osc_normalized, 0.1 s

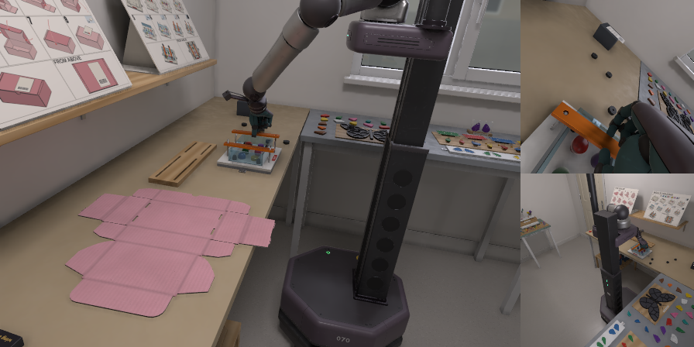R 428 6 853, -4 -5 -100, -1 -100 5, 8, tips 18 30 107, 19 62 108, 6 45 63, -10 43 56, -22 41 51. Base. Camera 188 1274 1294, 15 -90 -42, -98 -20 7

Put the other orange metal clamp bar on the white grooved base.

[0.002, 0.004, -0.004, -0.001, -0.027, -0.008, 1.00, 0.000, 0.000, 0.000, 0.000, 0.000, 0.000, 0.000, 0.000, 0.000, 0.000, 0.000, 0.000, 0.000, 0.000, 0.000, 0.000, 0.000, 0.000]
